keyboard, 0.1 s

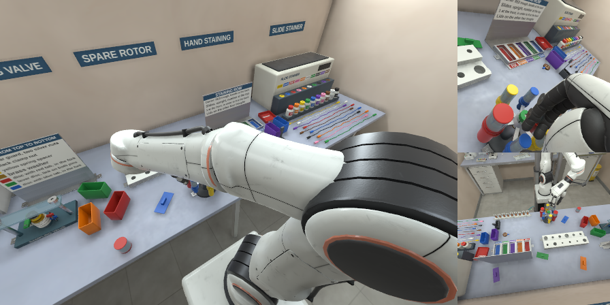R -144 522 405, 0 100 4, 60 -3 80, 27, tips 20 41 177, 35 90 179, 8 89 178, -14 61 80, -32 59 73. Base. Head -32 45. Camera 702, 0 70 71, 100 0 0

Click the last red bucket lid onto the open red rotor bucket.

> a16 r1 s13 q3 z9 middle 0 -1 0 ring 0 1 1 little 0 0 2
